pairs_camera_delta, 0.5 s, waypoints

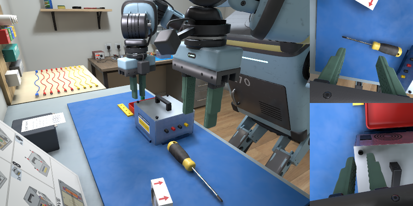R -54 -31 653, 1 91 40, 78 -26 57, 19. L 79 19 359, 1 91 41, -48 -35 80, 50. Base. Camera 365, -1 -92 -40

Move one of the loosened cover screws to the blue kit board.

R: position x=-3 y=+24 z=+15 rotation rx=-0.1 ry=-0.2 rz=-0.1 | L: position x=+0 y=+0 z=+0 rotation rx=+0.0 ry=+0.2 rz=+0.0 | base forward=+0 left=+0 turn_left=+0.0
